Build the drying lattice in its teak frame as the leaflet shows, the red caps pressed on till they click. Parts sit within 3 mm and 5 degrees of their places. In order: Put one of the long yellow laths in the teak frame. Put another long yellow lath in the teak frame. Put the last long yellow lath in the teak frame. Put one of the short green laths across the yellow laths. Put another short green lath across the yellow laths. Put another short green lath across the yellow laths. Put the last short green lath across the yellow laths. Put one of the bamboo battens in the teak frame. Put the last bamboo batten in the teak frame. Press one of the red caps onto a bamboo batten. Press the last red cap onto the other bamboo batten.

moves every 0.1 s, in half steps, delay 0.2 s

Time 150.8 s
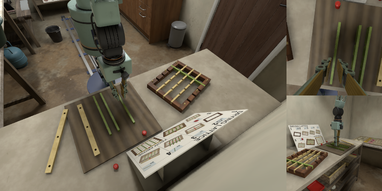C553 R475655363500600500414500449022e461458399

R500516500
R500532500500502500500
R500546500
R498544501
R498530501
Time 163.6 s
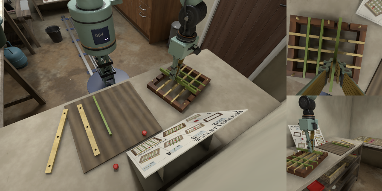C553 R552652399498600500431499428009e511461433

R497510499
hold
hold
R502510499499500498500
R502520499
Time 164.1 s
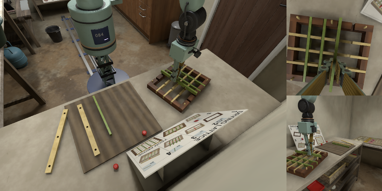C553 R553656400500600500431500427009e514465432

R500528500
R500528500
R500524500
R500522500
R500514500
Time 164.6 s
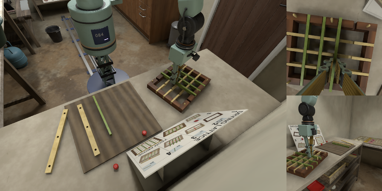C553 R553661400500600500431500427009e516468431

hold
hold
hold
R500502500501500497513
hold
R499502498500500500500
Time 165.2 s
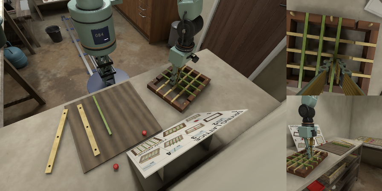C553 R553663400500600500431500427009e517471430

R500500500
R500490500
R500474500
R497448499
R491426496
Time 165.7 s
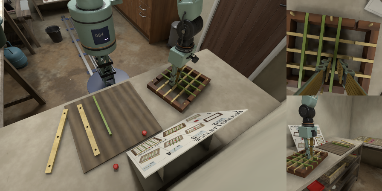C553 R553663399500600500431500427022e517470429

R469426485500502500500
R437448470500506500500
R411476456503508501500
R399494450503508501500
R396500449501508502500
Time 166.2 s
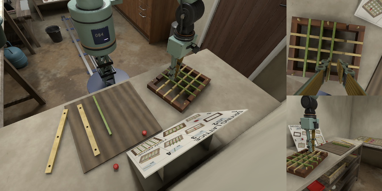C553 R547648397501600499430500428022e507458432

R396504449499508503500
R396502449499508503500
R396502449499508503500
R396502449499508503500
R397502450499508503500
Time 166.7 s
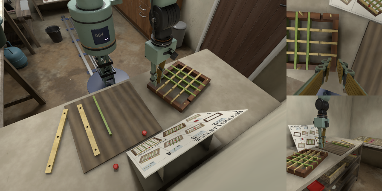C553 R521647384502600500425501433022e490455420

R396502449500508504500
R396500449500508504500
R397502450499508503500
R397502450497508504500
R397502450497508504500
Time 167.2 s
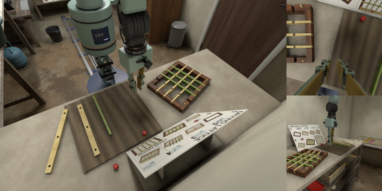C553 R494648370502600501421502439022e472454409

R397502450500508504500
R394502450500508504500
R396502449497508504500
R402506452497508504500
R409516456499508503500
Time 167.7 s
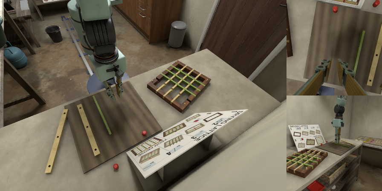C553 R468648358502600501417502445022e452455400

R431526464
R459532479
R485528492
hold
R500504500497502504500
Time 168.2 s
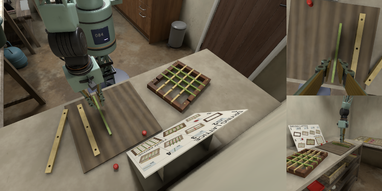C553 R448653348502600502414503449022e438459392

hold
hold
hold
R501516502
R501534502498498501500
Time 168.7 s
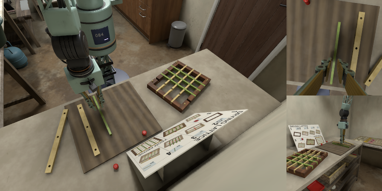C553 R448655347500600500414500450022e439461391

R500548500
R500544500
R500530500
R500514500
hold
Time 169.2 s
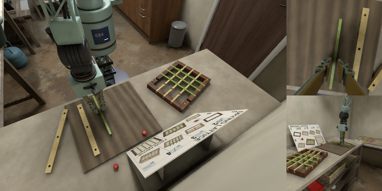C553 R448664347500600500414500449022e440468386

hold
hold
R500500500500500500478
hold
hold
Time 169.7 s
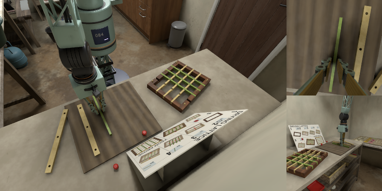C553 R448664347500600499414500449022e440468386

hold
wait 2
R500498500
R500482500
R500462500
R504436503
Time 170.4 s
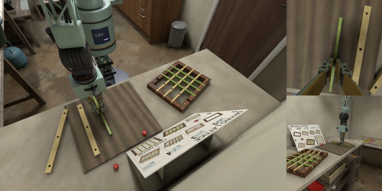C553 R448664347500600500414500449009e440468386

R514422506
R544432520503496501500
R576456532503494501500
R598484541503492501500
R606496546502490499500
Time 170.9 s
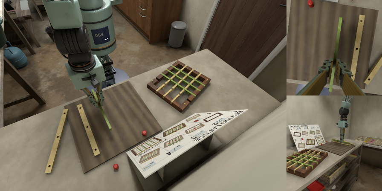C553 R451649349500600499415500448009e441456395

R608502547501490497500
R607502548501492497500
R607502548501492497500
R608502547503490496500
R608502545503490496500
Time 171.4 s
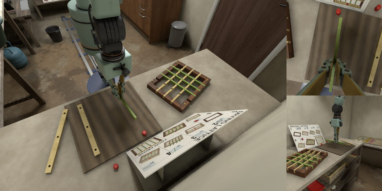C553 R477647361499600499419498442009e461454403

R608502545503492496500
R608502547503492496500
R608502547501490497500
R608502547501490497500
R608502547502492495500
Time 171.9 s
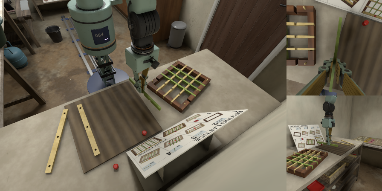C553 R505648373498600500423498436009e480455413

R607502548502492495500
R606504546503490496500
R597516542501492497500
R581528534501494497500
R550536521
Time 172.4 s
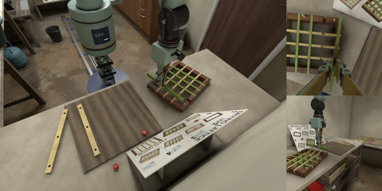C553 R532648385499600499429499429009e498458423

R523536508502498495500
R504524500
R498510501
hold
hold
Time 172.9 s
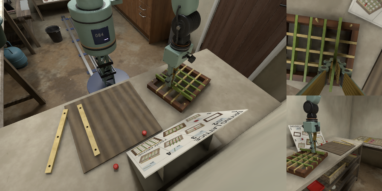C553 R544656390499600500431500427009e508465425

R499510498
R498520496
R499528498500498500500
R499526498
R499526498
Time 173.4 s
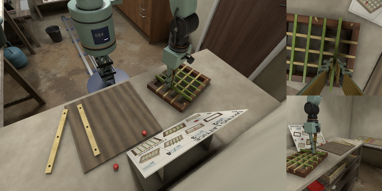C553 R543658390500600500431500427009e508466424

R499524498
R500514500
R500504500
hold
hold
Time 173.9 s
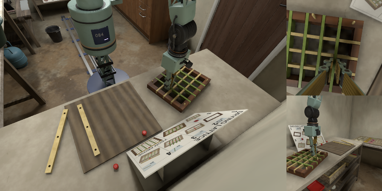C553 R544663390500600500432500427009e510470422

R500502500500500500513
hold
hold
hold
R500490500
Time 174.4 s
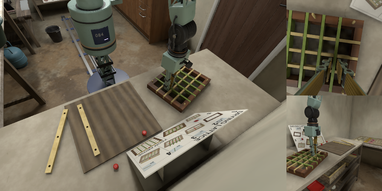C553 R543664390500600500431500427022e510471422

R500474500
R496450497
R491428496
R472428481500502500500
R443446465501504502500
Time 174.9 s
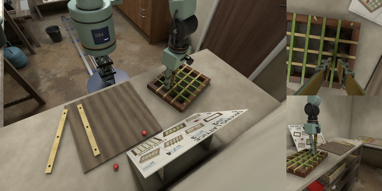C553 R543657389501600500432500427022e508467424

R418474448501506502514
R406492441501508502500
R403500441501508502500
R402504439501508502500
R405504440499508503500
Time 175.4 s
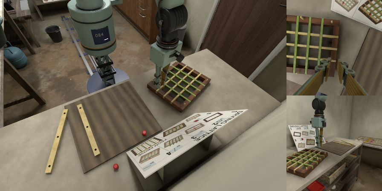C553 R526647379501600500428500430030e494457421

R403502441499508503500
R404502442499508503500
R403502441499508503500
R403502441499506503500
R403502441497506504500
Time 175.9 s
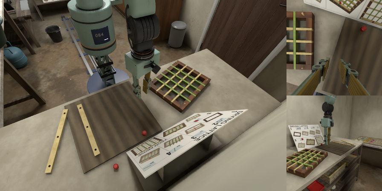C553 R501648363501600501424501435036e477457408

R403502441497508504500
R405502440497508504500
R402500439499508503500
R403502441499508503500
R405502440496508502500
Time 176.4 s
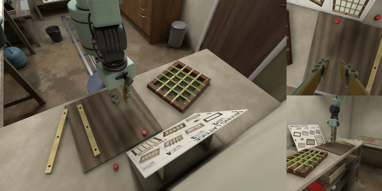C553 R476648348501600501420501440036e459458399

R404502442497508504500
R403502441497508504500
R405502440497508504500
R411512443497506504500
R423526453496506502500
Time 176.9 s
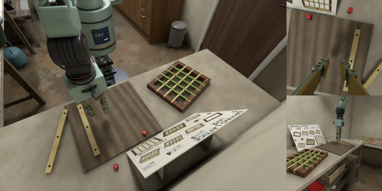C553 R452648332501600501416501446036e441462391

R444540466
R470542482
R492530493497500504500
R502516499
hold
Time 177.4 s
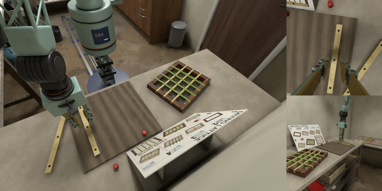C553 R437656323501600501414501449036e429469383

hold
hold
R501512502
R499524503500502500500
R501534502
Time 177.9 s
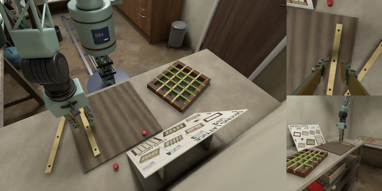C553 R437657323500600500414500449036e430471382

R500534500
R500526500
hold
R500502500
R500500500500500500464
